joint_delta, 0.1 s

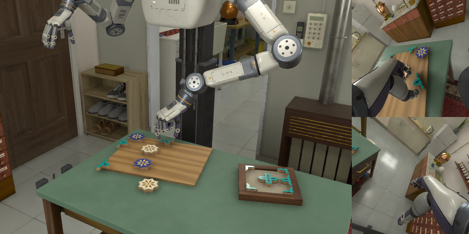R joints -33 37 46 144 56 -86 9, 318 -396 328, 0 0 -100, 100 0 0, 96, tips 15 -12 123, 21 106 124, 4 106 125, -13 107 122, -28 104 102. L joints 16 52 -74 115 5 -39 41, 325 131 53, 0 0 -100, -75 66 0, 32, tips 15 -15 125, 15 -79 125, 6 -43 74, -10 -40 66, -22 -39 59. Torso joints 771. Base. Camera 1331 804 631, -78 -49 -39, -54 84 1

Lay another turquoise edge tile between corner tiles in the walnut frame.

L497497500493497505500496t500494500i500506500m500500499r500500499l501501500
